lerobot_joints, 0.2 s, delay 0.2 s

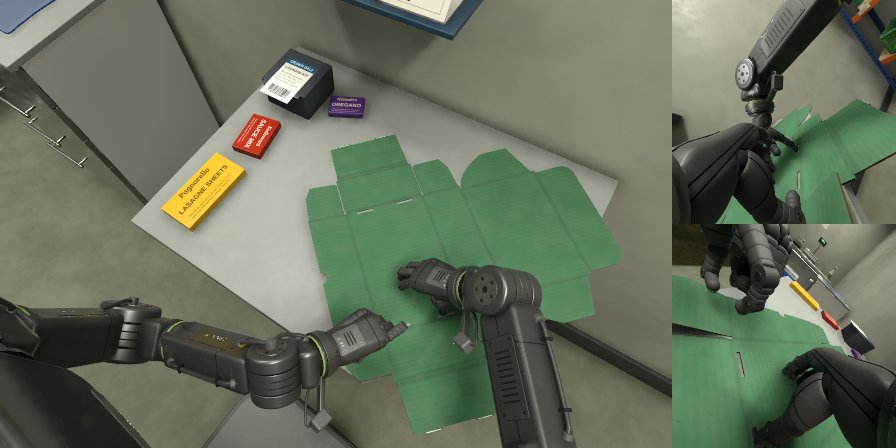R joints 46 34 -58 83 85 -67 -58, 504 -99 14, 0 0 -100, 0 100 0, 70, tips 12 0 105, 17 82 106, 4 83 105, -10 83 102, -23 83 88. L joints 13 12 -64 119 -23 -69 45, 392 -90 56, 36 -17 -92, -83 39 -40, 30, tips 12 -10 91, 13 -68 91, 5 -37 63, -8 -34 56, -18 -33 50. Torso joints 745. Base. Camera 267 -164 751, 32 34 -89, 61 -79 -8
{"right_j1.pos": 46.2, "right_j2.pos": 33.8, "right_j3.pos": -57.7, "right_j4.pos": 83.0, "right_j5.pos": 85.3, "right_j6.pos": -67.1, "right_j7.pos": -57.5, "right_grip.pos": 87, "right_thumb_x.pos": 12.3, "right_thumb_y.pos": -0.1, "right_thumb_z.pos": 105.5, "right_index_x.pos": 17.3, "right_index_y.pos": 82.4, "right_index_z.pos": 106.0, "right_middle_x.pos": 4.2, "right_middle_y.pos": 82.6, "right_middle_z.pos": 104.6, "right_ring_x.pos": -10.5, "right_ring_y.pos": 83.2, "right_ring_z.pos": 102.3, "right_little_x.pos": -23.1, "right_little_y.pos": 83.0, "right_little_z.pos": 88.4, "left_j1.pos": 13.2, "left_j2.pos": 12.0, "left_j3.pos": -63.9, "left_j4.pos": 119.2, "left_j5.pos": -23.3, "left_j6.pos": -68.7, "left_j7.pos": 44.8, "left_grip.pos": 37, "left_thumb_x.pos": 12.5, "left_thumb_y.pos": -10.3, "left_thumb_z.pos": 90.8, "left_index_x.pos": 13.2, "left_index_y.pos": -68.3, "left_index_z.pos": 91.3, "left_middle_x.pos": 5.4, "left_middle_y.pos": -36.8, "left_middle_z.pos": 62.8, "left_ring_x.pos": -8.3, "left_ring_y.pos": -33.9, "left_ring_z.pos": 55.7, "left_little_x.pos": -18.0, "left_little_y.pos": -32.8, "left_little_z.pos": 50.4, "t1.pos": 745.2, "forward.pos": 0.0, "left.pos": 0.0, "turn_left.pos": 0.0}

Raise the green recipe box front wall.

{"right_j1.pos": 46.0, "right_j2.pos": 33.7, "right_j3.pos": -57.7, "right_j4.pos": 82.5, "right_j5.pos": 85.5, "right_j6.pos": -67.0, "right_j7.pos": -58.2, "right_grip.pos": 91, "right_thumb_x.pos": 12.9, "right_thumb_y.pos": -3.0, "right_thumb_z.pos": 105.0, "right_index_x.pos": 17.2, "right_index_y.pos": 82.0, "right_index_z.pos": 105.9, "right_middle_x.pos": 3.4, "right_middle_y.pos": 81.8, "right_middle_z.pos": 105.4, "right_ring_x.pos": -10.5, "right_ring_y.pos": 83.4, "right_ring_z.pos": 102.3, "right_little_x.pos": -23.0, "right_little_y.pos": 82.5, "right_little_z.pos": 88.7, "left_j1.pos": 20.3, "left_j2.pos": 34.1, "left_j3.pos": -55.9, "left_j4.pos": 125.6, "left_j5.pos": 4.9, "left_j6.pos": -56.9, "left_j7.pos": 37.2, "left_grip.pos": 37, "left_thumb_x.pos": 12.5, "left_thumb_y.pos": -10.4, "left_thumb_z.pos": 90.8, "left_index_x.pos": 13.1, "left_index_y.pos": -68.4, "left_index_z.pos": 90.5, "left_middle_x.pos": 5.4, "left_middle_y.pos": -36.8, "left_middle_z.pos": 63.1, "left_ring_x.pos": -8.6, "left_ring_y.pos": -34.0, "left_ring_z.pos": 56.1, "left_little_x.pos": -17.9, "left_little_y.pos": -32.9, "left_little_z.pos": 50.8, "t1.pos": 744.6, "forward.pos": 0.2, "left.pos": 0.1, "turn_left.pos": 0.0}
